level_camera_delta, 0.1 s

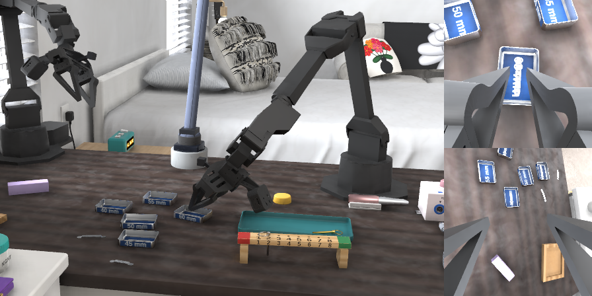R -302 258 1319, 36 82 -45, -24 -39 -89, 66. L -45 455 1194, -56 79 26, 42 0 91, 19. Camera 1203, 1 26 96, 100 -2 0

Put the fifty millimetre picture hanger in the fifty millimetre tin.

R500500500500500500500 L501509500500500499500
